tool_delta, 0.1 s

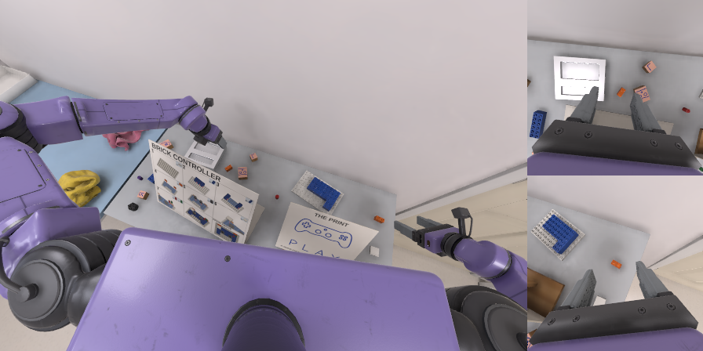R 484 620 124, -11 81 58, 98 0 19, 72. L -185 588 433, 12 96 24, 90 0 -44, 58. Base. Head 8 64. Camera 767, 0 90 44, 100 0 0

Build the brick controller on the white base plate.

R500500500 L501435496499500503500 B500500500
